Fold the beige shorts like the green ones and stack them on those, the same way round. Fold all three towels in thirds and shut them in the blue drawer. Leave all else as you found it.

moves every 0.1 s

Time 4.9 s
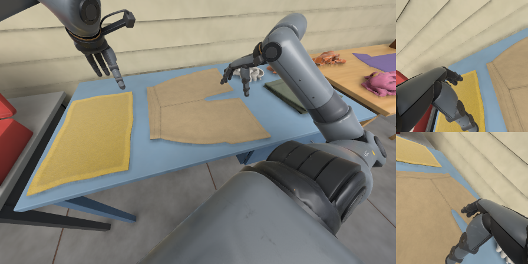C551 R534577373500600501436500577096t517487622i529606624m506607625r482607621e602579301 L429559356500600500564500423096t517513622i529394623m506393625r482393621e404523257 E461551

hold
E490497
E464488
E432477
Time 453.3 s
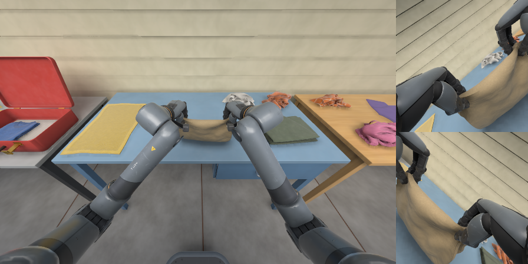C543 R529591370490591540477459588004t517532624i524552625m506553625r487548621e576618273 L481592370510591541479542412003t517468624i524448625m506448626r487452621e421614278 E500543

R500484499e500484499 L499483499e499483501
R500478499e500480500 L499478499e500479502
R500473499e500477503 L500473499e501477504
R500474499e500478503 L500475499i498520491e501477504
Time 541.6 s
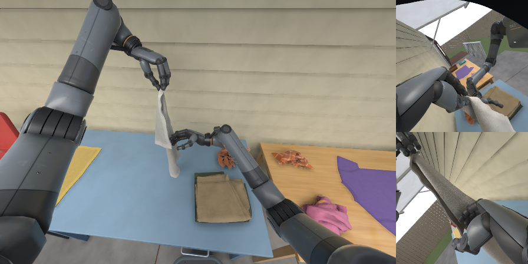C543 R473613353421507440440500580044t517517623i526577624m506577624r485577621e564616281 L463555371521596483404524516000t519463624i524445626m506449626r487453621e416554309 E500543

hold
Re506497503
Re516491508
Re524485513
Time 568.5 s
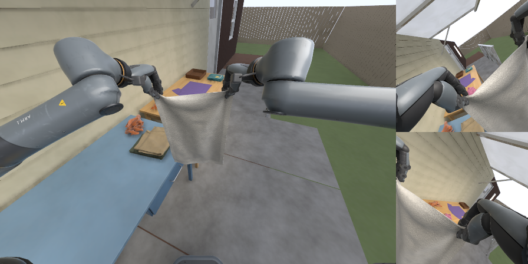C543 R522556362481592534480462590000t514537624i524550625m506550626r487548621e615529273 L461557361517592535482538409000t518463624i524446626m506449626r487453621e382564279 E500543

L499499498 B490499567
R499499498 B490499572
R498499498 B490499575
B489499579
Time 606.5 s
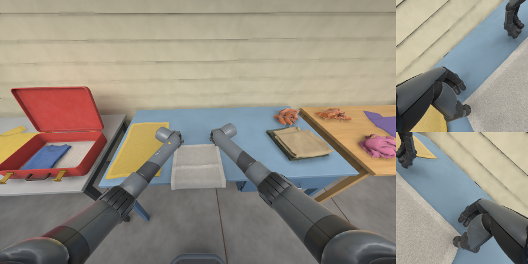C543 R525665407499600505475495597035t516521624i526572625m506572625r485572621e558604296 L462668400501600505487505401036t516480623i526427625m506427625r485429621e436611288 E500543

R499500497500501500500 L501500497500499500500i500501500r500499500
R499501496i500499500 L501500497t501499501m500501500
R500501496500501500500 L501500497
R500501497 L501500497
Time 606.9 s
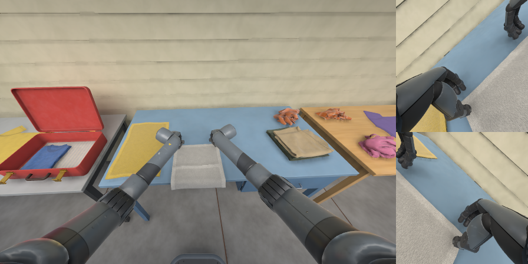C543 R525665405499600505477495597034t517521623i526572625m506573625r485572621e559605295 L463668398501600505488505401035t517479624i526428625m506428625r485428621e436612286 E500543

R500500498 L500500498500499500500
hold
hold
hold
R500502500 L501501500
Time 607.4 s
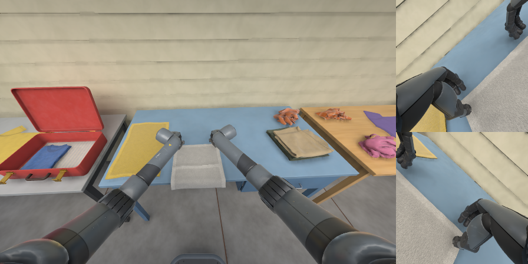C543 R525666405499600505477495597034t517521624i526572625m506573625r485572621e559606295 L463668398501600505489505401034t517479624i526428625m506428625r485428621e435612286 E500543

R500504500 L501504500
R500506500 L500506500
R500507500 L499507500
R499506500 L500507500
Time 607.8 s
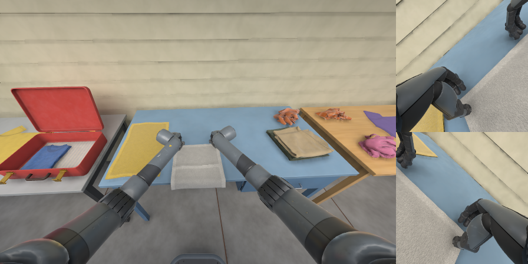C543 R525668405499600505477495597034t517521624i526572625m506573625r485572621e558605295 L463670398501600505489505401034t517479624i526428625m506428625r485428621e436612286 E500543

R499504500 L500505500
R500504500 L500503500
L500504500
R500504500
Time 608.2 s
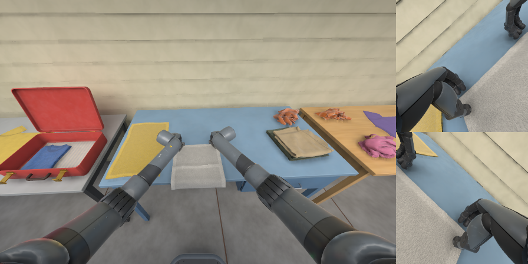C543 R525669405499600505477495597034t517521623i526572625m506573625r485572621e557605296 L463671399501600505489505401034t517479624i526428625m506428625r485428621e437612287 E500543

R500505500 L500504501
Lt500500499
Rt500501500
hold
L500504500t501499500
R501505500
Rt501501501 L500504501
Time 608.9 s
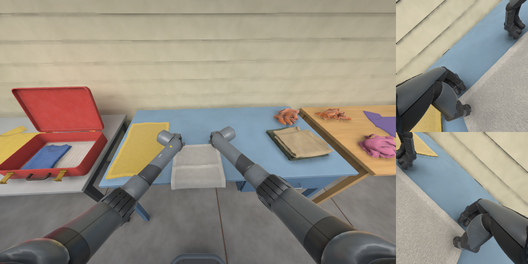C543 R525669405499600505477495597034t516522623i526572625m506573625r485572621e557605296 L463671399501600505489505401034t517479623i526428625m506428625r485428621e437612287 E500543

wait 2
Rt502500500
R501506500t501507500i499495500m500494500r500495500 L500504500t500496501i499505500m500506500r500505500
R501506499 L500504499
R501505498i499494500m500494500r500495500 L499504498t500496500i499506500m500506499r500505500
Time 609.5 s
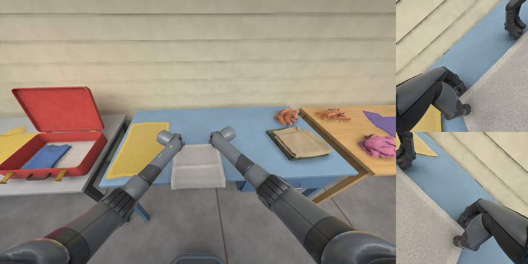C543 R524669405499600505477495597028t516524624i525568625m506568625r485569621e557605296 L463671399501600505489505401029t516477624i526431625m506432625r485431621e437612287 E500543

Rt501507500i499494500m500494500r500495500 L499505499t501494500i499506500m500506500r500505500
R501506499t501507500i499494500m500494500r500495500 L499505499t501495500i499506500m500506500r500505500
R501506498t501507500i499494500m500494500r500495500 L499505499i499506500m500505500r500505500
R502505498t501508499i499494500m500494500r500495500 L499505498t501494500i499506500m500506500r500505500
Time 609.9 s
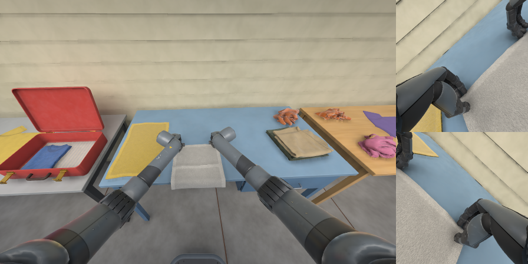C543 R525669404499600505477495597015t516529625i525561625m506561625r486563621e558606295 L463671398501600505489505401018t516473624i525438625m506439625r486437621e436613286 E500543

R502505499t501509499i499494500m500494500r500495500 Lt500494500i499506500m500506500r500505500
R501506499t500508499i499493499m500494499r500495500 L499505499t500494500i499507500m500506500r500505500
R501506499t500507499i499493499m500494499r500494500 L499505498t500494499i499507499m500506499r500505500
R501505498t500502500i499494500m500494500r500494500 L499505498t501493499i499507499m500506499r500505500
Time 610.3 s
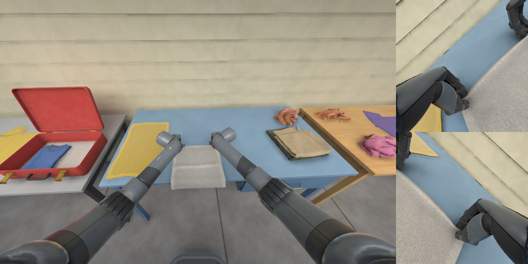C543 R525669404499600505477495597002t516536624i524555625m506555625r487557621e559607294 L463671397501600505489505401005t516467624i524445625m506446625r487443621e436614285 E500543

R502505498i499494500m500495500r501494500 L499506498t501493500i499507499m500506500r500505500
R502506498i500498499m500494499r501494500 L498506498t501496500r500506500
R502506497t501510497i500494498m500497498r501494500 L498506497t501492498m500503499r501506500
Rt502521493i499489496m500494497 Lt503479493i499512495m500508496
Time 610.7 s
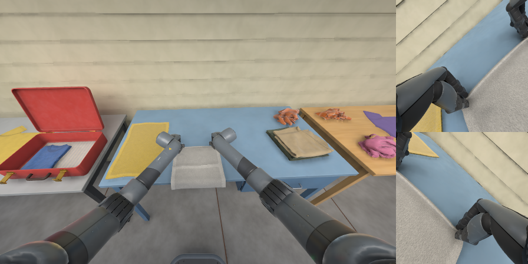C543 R525669403499600505477495597000t517535625i524551625m506552626r487550622e560608293 L463671396501600506489506401002t516467625i524448625m506448626r487450621e435614284 E500543

Rt504531487i499483493m500491495 L498506498t504469487i499518492m500511494
Rt504533486i499482492m500489495 Lt505467486i498519492m500512494
R502506499m500490495
hold
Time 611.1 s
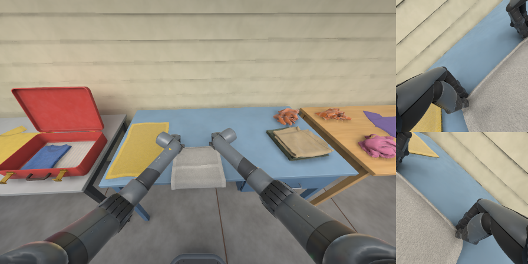C543 R525669402498600505477495597000t516537624i524550625m506551625r487547621e560608293 L463671396501600506489506401000t516466624i524450625m506448626r487452621e435614284 E500543

Rt504532486 Lt505467486
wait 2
R502505501 L498504500
R502504502 L498503501
R502502503m500490495 L498501504
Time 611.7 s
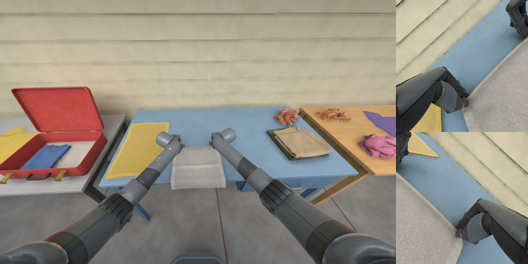C543 R525668403498600505477495597000t516537624i524550625m506551625r487547621e559608293 L463671396501600505489505401000t516466624i524450625m506448626r487452621e435614284 E500543

R502499505 L498498506
R502498507 L498496507
R501497508 L498496507
R501497508499500500500 L498496508499500501500
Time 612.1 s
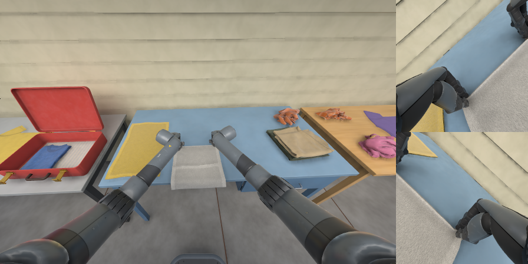C543 R525667405499600504477496597000t516538624i524550625m506552626r487547621e558606295 L462669398501600504489505401000t516466624i524450625m506448626r487452621e436613286 E500543

R501497507 L499496508
R502497506 L499497506499500500500
R502499505500500499500 L499499505e497495506
Le496496504
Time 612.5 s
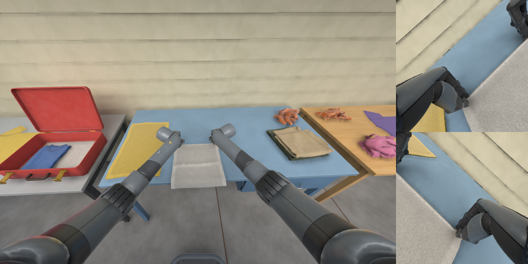C543 R525666408499600504477496597000t516538624i524550625m506552626r487547621e556602298 L462668401501600503489503401000t516466624i524450625m506448626r487452621e436610289 E500543

R501500501
hold
hold
hold
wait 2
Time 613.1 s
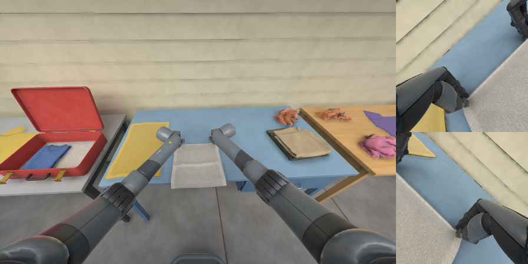C543 R525666408499600504477496597000t516538624i524550625m506552626r487547621e555602298 L462669401501600503489503401000t516466624i524450625m506448626r487452621e436609289 E500543

R502500500 Le493497502
L500499500e487494504
L500499500e484493505
Le484492505
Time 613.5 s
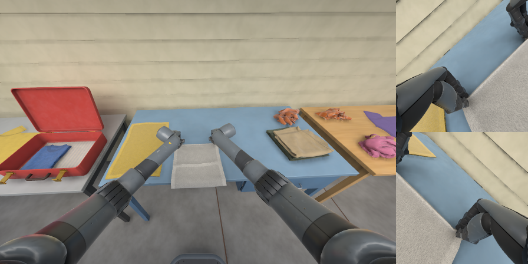C543 R525666408499600504477496597000t516538624i524550625m506552626r487547621e556602298 L462668401500600503489504401000t516466624i524450625m506448626r487452621e432607291 E500543

R501498500 L499498501
R501493501501500500500 L500494504501501500500e495494504
R502487500502500501500 L501487502502501499500e492497500
R502480495503500501500 L501480496504500499500e486503493
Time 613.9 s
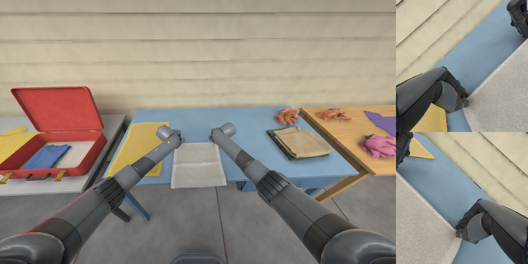C543 R525663408498600505477495597000t516538624i524550625m506552626r487547621e557603297 L463666402501600505488505401000t516466624i524450625m506448626r487452621e428605292 E500543

R502478489504500501500 L500477488504500500500
R501479485504500501500 L500479482504500500500
R501481483504500501500 L500480480504500499500
R502482482505500501500 L500482479505500499500
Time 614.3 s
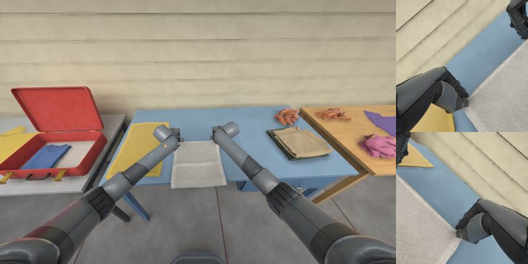C543 R525654403497599511477488597000t516538624i524550625m506552626r487547621e565609290 L463656396501599512489512401000t516465624i524450625m506448626r487452621e420609285 E500543

R502483480506500501500 L501483478506500499500
R502483479506500501500 L500484477506500499500
R502484477506500501500 L500484477506500499500
R502485476506500502500 L501485477507500499500
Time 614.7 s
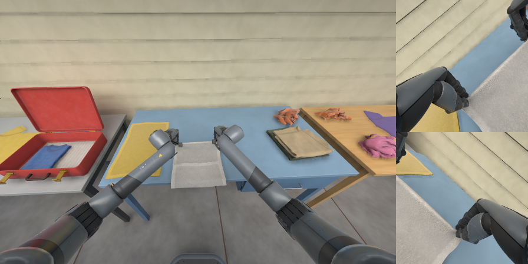C543 R526647393495598521477479595000t516538624i524551625m506552626r487547621e571616279 L463649386503598521489521403000t516465624i524450625m506448626r487452621e414613275 E500543

R502488476507500502500m500489494 L501488476507500499500
R502490475507500502500 L501490475507500500500e489506475
R502493474507500501500 L501493474507500500500
R502497473507500501500 L501497473507500499500
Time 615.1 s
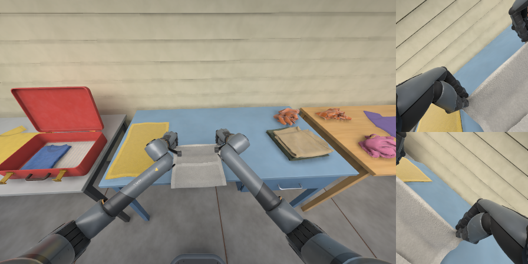C543 R527642383493595531478468592000t516538624i524551625m506552626r487547621e576621267 L464644376503595532489532406000t516465624i524450625m506448626r487452621e410617263 E500543

R502501472508500502500 L500502473507500499500
R502504472508500502500 L500505473508500499500
R502507473507500502500 L501507473508500499500i498519491
R501509473507500502500t505531486 L501509473508500499500
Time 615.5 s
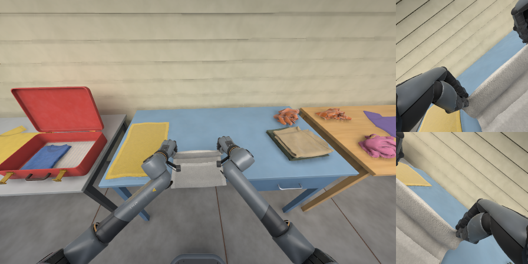C543 R527643371490590542480457588000t516538624i524551625m506552626r487547621e576625251 L465646364505590543490543410000t516465624i524449625m506448626r487452621e410621248 E500543

R501510474508500502500 L501510475508500499500
R502512474508500502500 L501512475508500499500e508506462
R502513475508500501500 L501513475508500499500
R502514475507500501500 L500514475508500499500
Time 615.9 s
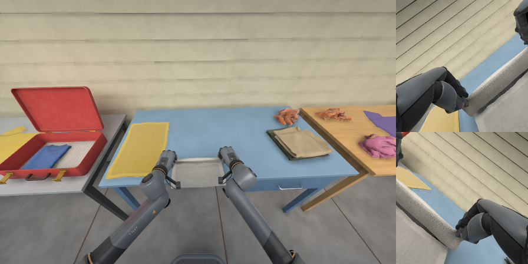C543 R528648360488584552481447582000t516539624i524551625m506552626r487547621e572628233 L465650354506584553491554416000t516465624i524449625m506448626r487452621e414624231 E500543

R501516477507500502500 L500515477507500498500
R501518478507500502500 L500518479507500499500e532502461
R501518481506500501500 L500517483507500499500m500513493e527500470
R501514487505500501500 L500515487504500499500e515499481
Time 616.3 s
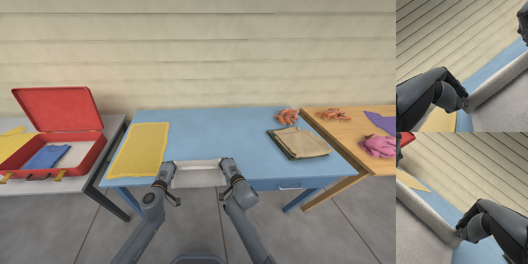C543 R528655351486579560482438577000t516539624i524551625m506552626r487547621e561627219 L466656345507578562492563423000t516465624i524449625m506448626r487452621e426625216 E500543

R501509493503500501500 L500513492e505499490
R500505497 L500507497501501500500e501499497
Le499499500
hold
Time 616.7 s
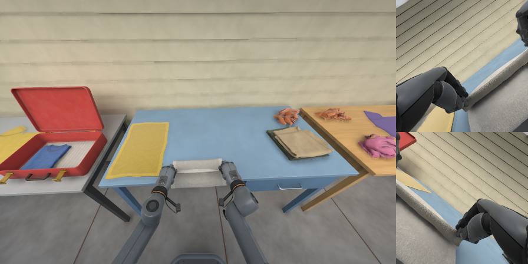C543 R528657349485577562483436575000t516539624i524551625m506552626r487547621e557626216 L466659342507577564491564424000t516465624i524449625m506448626r487452621e428624213 E500543

hold
R500501498 L499501498
R500503496 L500503496
R500505493 L500506494
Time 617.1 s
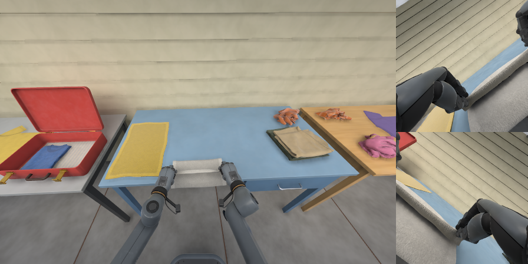C543 R528658349485577562483436575000t516539624i524551625m506552626r487547621e556626215 L466660341507577564491564424000t516465624i524449625m506448626r487452621e426624213 E500543

R500507491 L501507492
R500508490 L501508491
R500507491 L501507490
R500505493 L501506492
